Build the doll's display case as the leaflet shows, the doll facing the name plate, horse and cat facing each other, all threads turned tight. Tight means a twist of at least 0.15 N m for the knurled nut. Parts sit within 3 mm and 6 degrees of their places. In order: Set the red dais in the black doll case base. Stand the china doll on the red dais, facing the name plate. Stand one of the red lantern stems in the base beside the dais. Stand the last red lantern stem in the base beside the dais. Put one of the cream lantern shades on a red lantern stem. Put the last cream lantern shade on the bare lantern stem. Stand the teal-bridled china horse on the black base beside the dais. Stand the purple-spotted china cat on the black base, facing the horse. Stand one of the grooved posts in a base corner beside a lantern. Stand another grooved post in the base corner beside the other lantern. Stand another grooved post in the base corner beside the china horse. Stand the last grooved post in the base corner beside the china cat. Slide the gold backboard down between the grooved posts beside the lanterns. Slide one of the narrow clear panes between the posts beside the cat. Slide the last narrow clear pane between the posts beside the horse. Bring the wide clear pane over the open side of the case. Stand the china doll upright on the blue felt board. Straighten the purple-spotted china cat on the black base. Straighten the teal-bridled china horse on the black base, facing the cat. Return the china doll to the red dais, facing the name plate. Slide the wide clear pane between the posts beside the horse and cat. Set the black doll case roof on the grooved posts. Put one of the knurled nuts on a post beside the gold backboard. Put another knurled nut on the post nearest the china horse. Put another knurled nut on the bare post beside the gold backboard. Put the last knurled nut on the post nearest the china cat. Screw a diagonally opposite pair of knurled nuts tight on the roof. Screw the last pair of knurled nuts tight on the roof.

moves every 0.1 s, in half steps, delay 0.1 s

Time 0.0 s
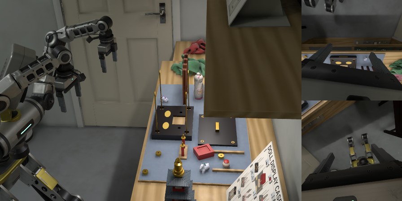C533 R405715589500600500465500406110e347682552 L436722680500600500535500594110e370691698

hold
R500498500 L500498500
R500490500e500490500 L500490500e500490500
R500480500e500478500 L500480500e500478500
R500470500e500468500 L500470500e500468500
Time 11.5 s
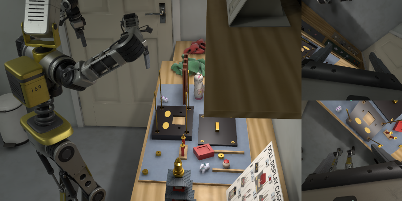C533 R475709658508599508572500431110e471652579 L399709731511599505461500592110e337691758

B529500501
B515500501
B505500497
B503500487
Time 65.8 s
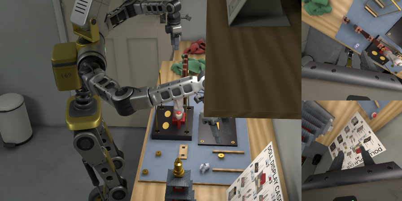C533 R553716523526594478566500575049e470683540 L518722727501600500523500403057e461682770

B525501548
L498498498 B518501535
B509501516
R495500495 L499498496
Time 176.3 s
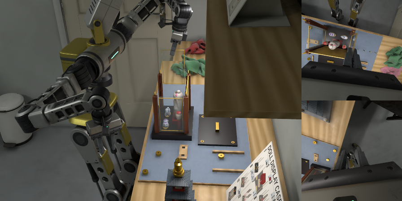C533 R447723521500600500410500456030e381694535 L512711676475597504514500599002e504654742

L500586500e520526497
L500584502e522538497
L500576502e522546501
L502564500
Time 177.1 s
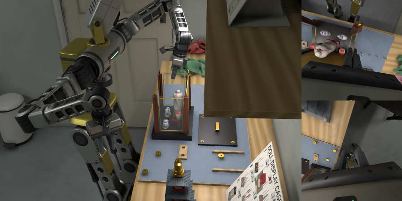C533 R447723521500600500410500456030e381694535 L512741676475597504514500599002e512666741

L500512500e504514503
Le502510504
hold
hold
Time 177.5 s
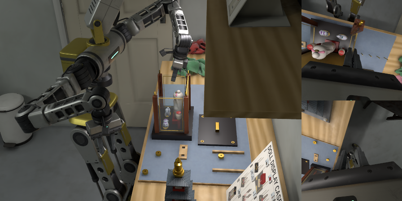C533 R447723521500600500410500456030e381694535 L512744676475597504514500599002e513668741

L500504500500498500514
hold
L500500502500500500500
hold
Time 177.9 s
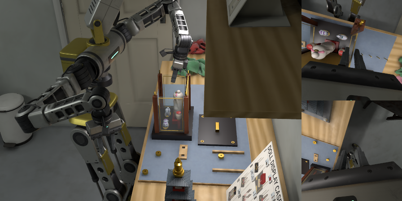C533 R447723521500600500410500456030e381694535 L512744676474597504513500599016e513669741

hold
hold
L500468498
L502434500500498500500
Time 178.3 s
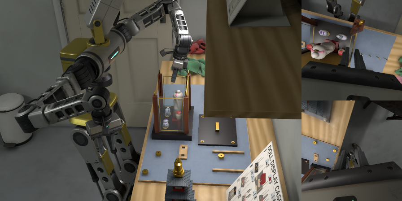C533 R447723521500600500410500456030e381694535 L512743676474597504513500599016e513669741

L511418505500486498500
L523418509499472496500e473472524
L543426519499466496500e473476524
L558436527501466494500
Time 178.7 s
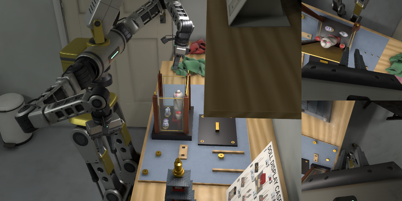C533 R447723521500600500410500456030e381694535 L516725677477597500499500600016e508663745

L571448533501466494500
L579460534501464494503
L581472536503464496500
L581480534503466494500
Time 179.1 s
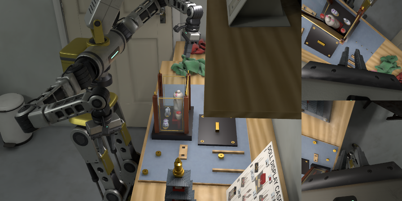C533 R447723522500600500410500456030e381694535 L532715684481598494472500596019e504662749

L581488532503466494500
L581496532503466494500e506496487
L579502532503466494500e508496485
L577506533503464494503
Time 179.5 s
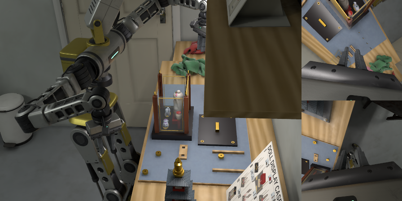C533 R447723521500600500410500456030e381694535 L550712692487599492448500585019e506662747

L577514533503464496500e520514481
L574520531505466495500e524520479
L572526529505466495500
L568530530505464495500
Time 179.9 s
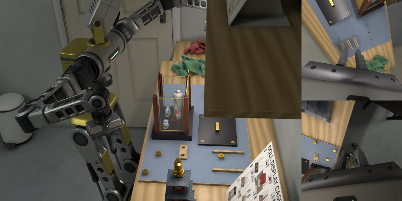C533 R447723521500600500410500456030e381694535 L567716699492599493427499568022e510664743

L564536530505464495500
L562544528505466495500e523532475
L556550525505466495500
L547554524505466495500
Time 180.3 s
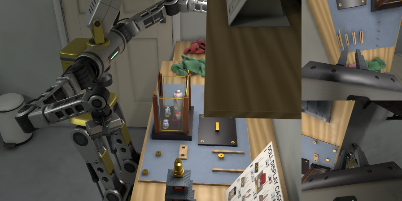C533 R447723521500600500410500456030e381694535 L582726706497600496409499543022e517671735

L537554520506466497500
L528554515506466497500
L517546510506470497500
L509536505504478498500
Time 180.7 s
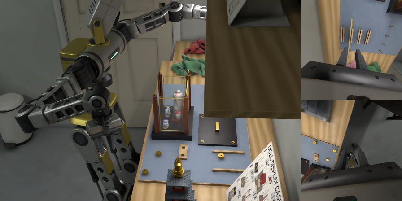C533 R447723521500600500410500456030e381694535 L588736709499600499402499521022e519676731

L504520501502488498500
hold
hold
hold
L501504490501502504500
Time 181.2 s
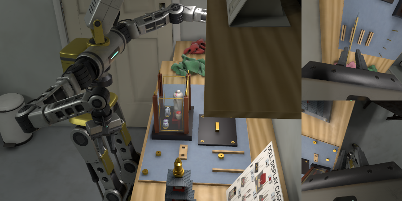C533 R447723521500600500410500456030e381694535 L589740710500600500401500513022e520678731

L501512480501502508500
L502526484501500506500
L501538496
L500544502
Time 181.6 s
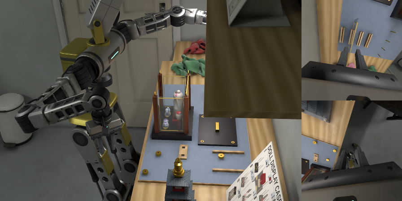C533 R447723521500600500410500456030e381694535 L589743707497600501401496514022e522681726

L500542500
L500526500
L500508500
hold
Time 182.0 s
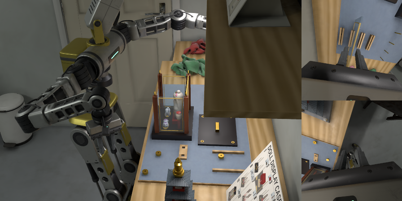C533 R447723521500600500410500456030e381694535 L589751707496600501401496514022e523685726

L500500500500500500478
hold
hold
hold
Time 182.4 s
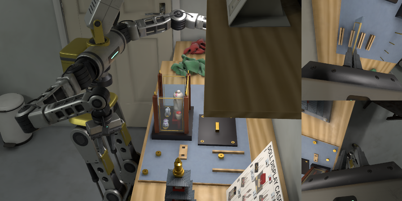C533 R447723521500600500410500456030e381694535 L589751707497600501401496514002e523685726

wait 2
L500464500e498478498
L500428498500502500500e498460496
L495418495504512499500
L491430493508522499500
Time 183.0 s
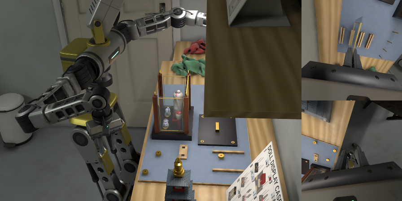C533 R447723521500600500410500456030e381694535 L589741707497600501401497515003e522678726

L489446489510530497500
L486460488510534497500
L484470486510534497500
L484474482509536495500e492486517
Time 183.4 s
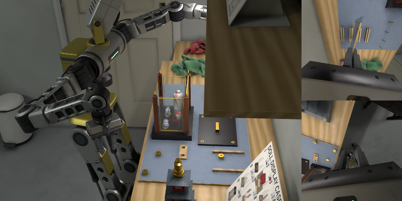C533 R447723521500600500410500456030e381694535 L587731705500600508406497535003e520673727

L483476480509536495500e490486517
L484478482507536495500
L483478480507536495500
L481480476507536495500
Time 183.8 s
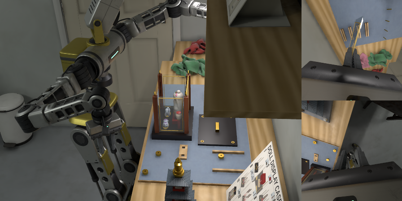C533 R447723521500600500410500456030e381694535 L583726701507599514419497559003e518669731

L479480474505536493500
L479478474505536493500
L478476472505536493500
L476478471503536494500e487482512
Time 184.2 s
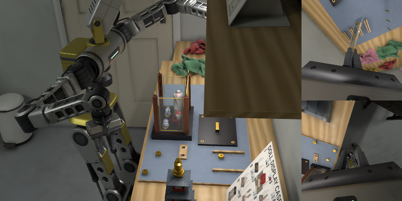C533 R447723521500600500410500456030e381694535 L579721695516597516439497579003e516666734

L474476469503536494500
L472474467503536496500
L471472465501538496500
L471470465501538496500
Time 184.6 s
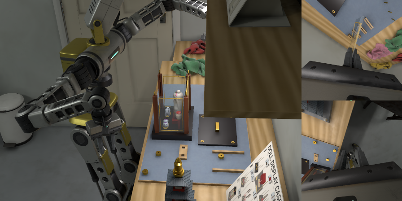C533 R447723521500600500410500456030e381694535 L573716688525596513463497593003e513663737

L469468464499536496500
L467468460499536496500
L464466458499538496500e488482503
L462464458499538496500
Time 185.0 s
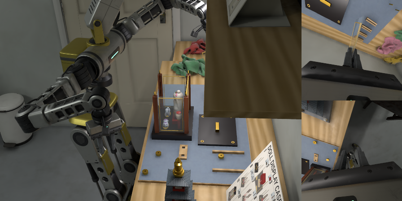C533 R447723521500600500410500456030e381694535 L565709679531595504495498600003e510660739

L462464456500538498500
L462464456500538498500
L460462455498536498500
L456460453498536500500
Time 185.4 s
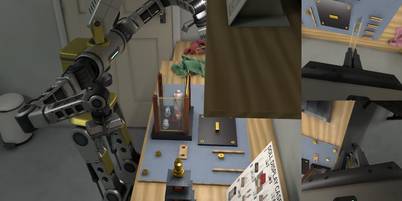C533 R447723521500600500410500456030e381694535 L558702671533594495521498598003e509658738

L456460453500538500500
L456462453500538500500e496480484
L454462451500538500500
L452460452500538500500
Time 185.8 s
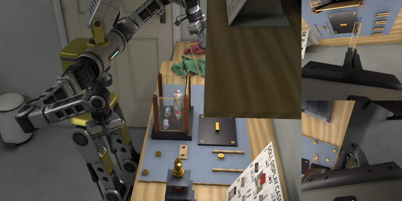C533 R447723521500600500410500456030e381694535 L547692659529594484551498586003e509653734

L452460452500536502500
L452460452501536504500
L450462452502538504500
L447464450502538502500e497478462
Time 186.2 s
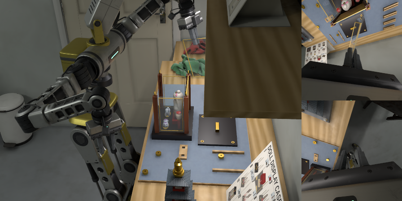C533 R447723521500600500410500456030e381694535 L537684650523595478571499570003e509651730

L445464450502536502500e495476460
L444464453504536503500e496480456
L444468453506536503500e498482450
L444472453506536503500e490478449
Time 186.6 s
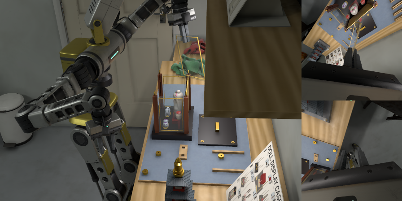C533 R447723521500600500410500456030e381694535 L525676639514596476588499547003e508646720

L442476455506536503500e487476447
L440482457510536503500e489482443
L440488459512536502500e489486441
L443496463512534502500
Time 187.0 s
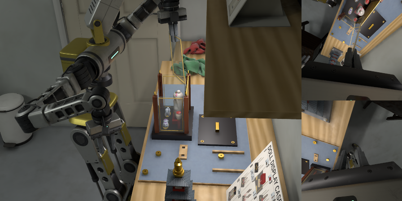C533 R447723522500600500410500456030e381694535 L512671629505598480598499520003e506642708

L446504469514534502500
L450512474514534500500
L459518479514534498500
L466522486512536498500
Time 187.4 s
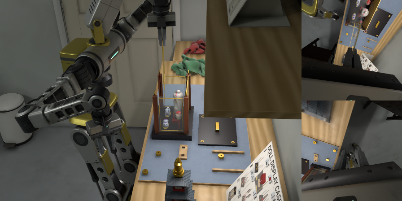C533 R447723521500600500410500456030e381694535 L500672622500600490600499493003e504640695

L475522491510536499500
L481522494508536499500e500506482
L487522496504536499500
L494520497502534500500
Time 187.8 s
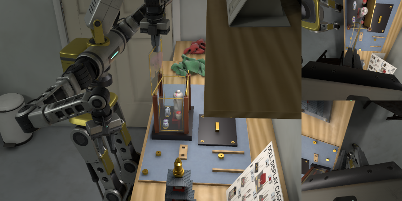C533 R447723521500600500410500456030e381694535 L493677619499600499594500466003e504642689

L498522498502524500500
L500524500500514500500
L498514500500508500500
hold
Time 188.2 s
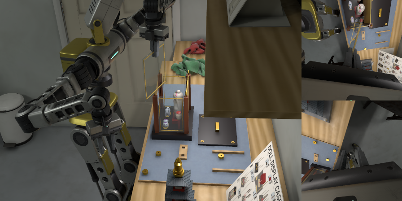C533 R447723521500600500410500456030e381694535 L493682619500600500586500449003e506645688

L500500500
hold
B500500501
B499500509
B496500523
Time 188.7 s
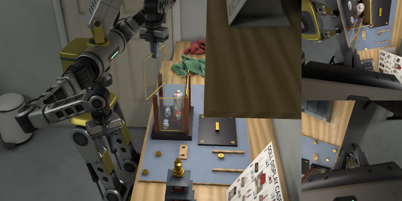C533 R447723521500600500410500456030e381694535 L493683619500600500585500448003e506645688

L500498502 B493500538
R502498502 B491500551
L500498502 B490499561
R502500502 B489499566
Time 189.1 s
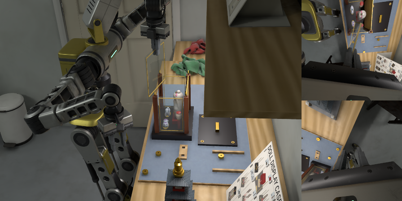C533 R462723527500600500417500444030e398694531 L494682630500600500591500459003e497645702

B488499567
B488500565
B490500558
B492499547
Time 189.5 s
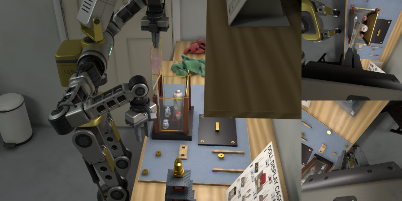C533 R483723540500600500430500429030e418694530 L493682647500600500598500479003e482645717

R500502498 B495499533
B497500518
R498500498
hold
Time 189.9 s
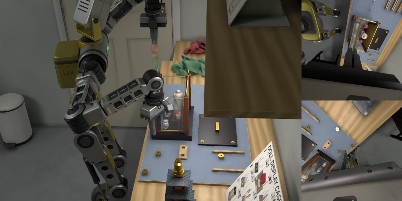C533 R491723546500600500437500423030e425694531 L492683654500600500599500487003e476645722

hold
L500500498
R500500500
hold
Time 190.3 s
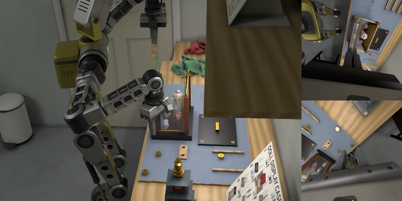C533 R491723546500600500436500423030e425694531 L492683653500600500599500487003e477645721

hold
L502514498
L502528498
L502540498
L500544500
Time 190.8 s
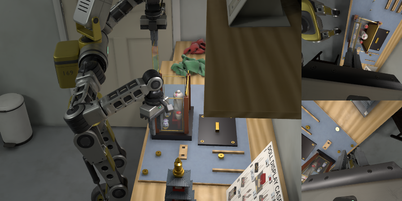C533 R491723546500600500436500423030e425694531 L492686653500600500599500487003e477647722

L500530500
hold
hold
hold
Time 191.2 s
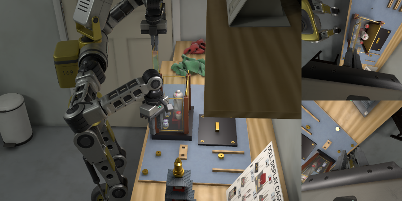C533 R491723546500600500436500423030e425694531 L493691653500600498599500487003e479649724

L500514502510502499500
L501516508516502498500
L501518508518500498500
L501516506516500498500
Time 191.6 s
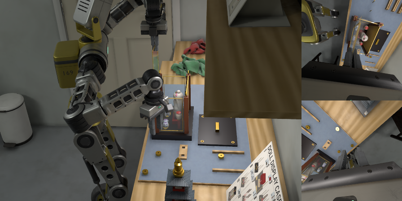C533 R491723546500600500436500423030e425694531 L493691654501600503599500487003e479649722

L500514502512500498500
hold
hold
L502512498514500498500e495492476
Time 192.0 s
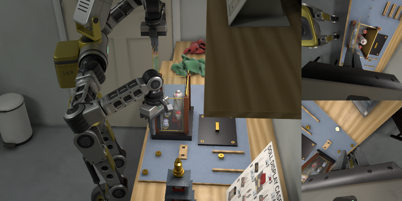C533 R491723546500600500436500423030e425694531 L493692656502600509599499487003e479648720

L502514500524500497500e493488461
L500514500524500497500e491488459
L500516498520500497500e490488465
L499524496e493492477
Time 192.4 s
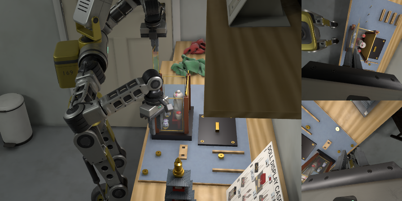C533 R490723546500600500436500423030e425694531 L493692656503598520599500487003e477646715

L499532494506500499500e497496488
L501532492e501500490
hold
hold
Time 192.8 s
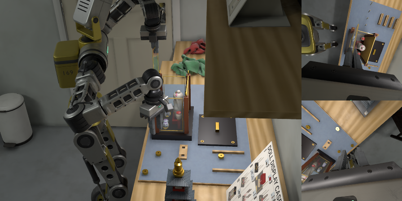C533 R491723546500600500436500423030e425694531 L493695657504597525599499487003e475644713

hold
L498544488
L499572490
L501594490
